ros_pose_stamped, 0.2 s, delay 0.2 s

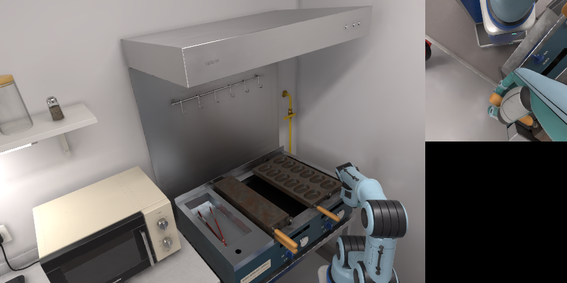R 570 -108 867, 63 -62 -47, -33 33 -88, 8, tips 18 39 148, 25 68 149, 4 63 149, -15 67 145, -32 70 130. Camera -684 300 1862, 86 23 -45, 19 -97 -12
pose: {position: {x: 0.5698, y: -0.1076, z: 0.8665}, orientation: {x: -0.329, y: 0.792, z: -0.475, w: 0.197}}
gripper: {position: 0.0080}
thumb: {thumb_x: 0.0184, thumb_y: 0.0395, thumb_z: 0.1479}
index: {index_x: 0.0251, index_y: 0.0679, index_z: 0.1493}
middle: {middle_x: 0.0045, middle_y: 0.0627, middle_z: 0.1488}
ring: {ring_x: -0.0149, ring_y: 0.0670, ring_z: 0.1448}
little: {little_x: -0.0324, little_y: 0.0699, little_z: 0.1302}

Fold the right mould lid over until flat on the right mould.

pose: {position: {x: 0.5730, y: -0.1106, z: 0.8807}, orientation: {x: -0.326, y: 0.783, z: -0.489, w: 0.203}}
gripper: {position: 0.0014}
thumb: {thumb_x: 0.0178, thumb_y: 0.0442, thumb_z: 0.1470}
index: {index_x: 0.0252, index_y: 0.0640, index_z: 0.1484}
middle: {middle_x: 0.0045, middle_y: 0.0604, middle_z: 0.1486}
ring: {ring_x: -0.0149, ring_y: 0.0590, ring_z: 0.1449}
little: {little_x: -0.0324, little_y: 0.0620, little_z: 0.1303}
